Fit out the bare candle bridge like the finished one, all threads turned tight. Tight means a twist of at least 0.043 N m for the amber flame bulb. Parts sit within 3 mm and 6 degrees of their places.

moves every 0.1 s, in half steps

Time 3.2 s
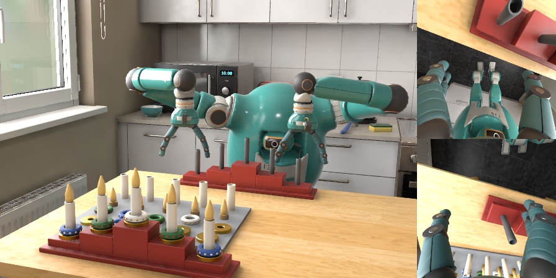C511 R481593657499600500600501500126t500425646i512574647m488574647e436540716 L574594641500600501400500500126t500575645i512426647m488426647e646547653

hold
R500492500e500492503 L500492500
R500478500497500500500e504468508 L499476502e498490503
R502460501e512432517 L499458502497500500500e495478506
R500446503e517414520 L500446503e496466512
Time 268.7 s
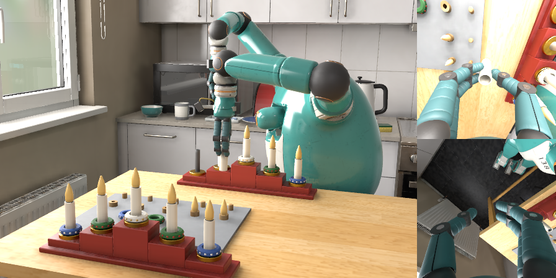C511 R508553713500600501555500417034t500474646i512524646m488525647e531487783 L512575595500600500523500597013t500516645i512487646m488485647e567524547

L461474611
L460482613e394496555
L460486613
L462490614
L464496611
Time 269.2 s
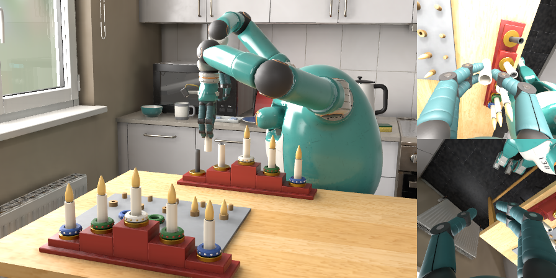C511 R508553713500600501555500417034t500474646i512524646m488525647e531487783 L501570626500600500523500597013t500516645i512487646m488485647e538524563

L465498599
L470502583
L481510556
L489514532
L496508512
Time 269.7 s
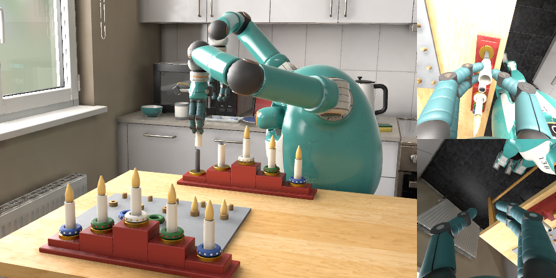C511 R508553713500600501555500417034t500474646i512524646m488525647e531487783 L494571644500600500523500597013t500516645i512487646m488485647e524525579

hold
L500500500
hold
hold
L498502496
L496506495
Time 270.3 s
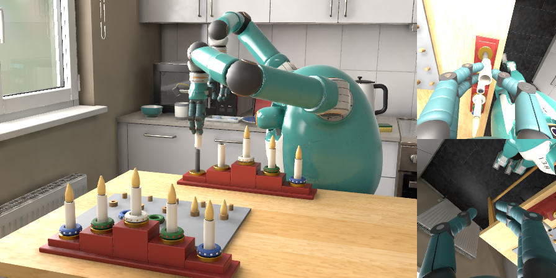C511 R508553713500600501555500417034t500474646i512524646m488525647e531487783 L493572645500600500523500597013t500516645i512487646m488485647e524525579

L497512498
L498518499
L500520500
L499522502
L499532502e498508499
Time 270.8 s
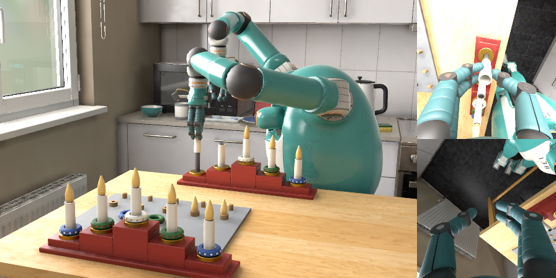C511 R508553713500600501555500417034t500474646i512524646m488525647e531487783 L493577645500600500523500597013t500516645i512487646m488485647e524528578

L499542502
L497548500
L500552500
L500544500
L500530500t500496499i500502499
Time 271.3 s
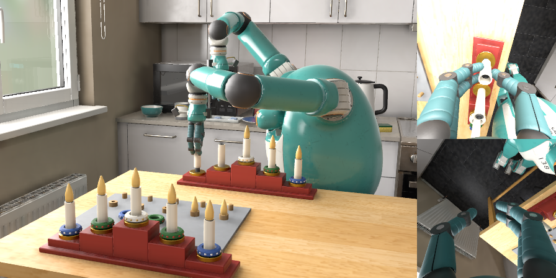C511 R508553713500600501555500417034t500474646i512524646m488525647e531487783 L493588645500600500523500597013t500516645i512487646m488485647e523534577

L500518500
L500510500
L500506500m500504499
hold
hold
L500498500t500496499i500502500m500503499
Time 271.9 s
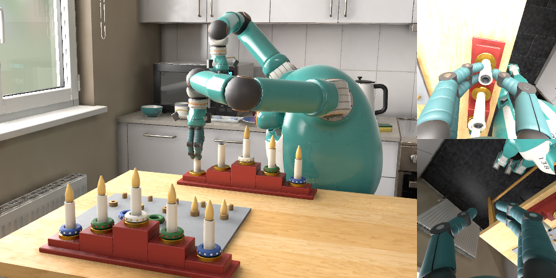C511 R508553713500600500555500417034t500474646i512524646m488525647e531487783 L493592645500600500523500597013t500516646i512487646m488485647e523535577

L500494500t500499500i500501500m500501500
L500480500t500501500i500499500m500499500
L498462499t500502500i500498500m500498500
L494448488499500502500t500503500i500496500m500497500
L488444473t500504500i500495500m500495500
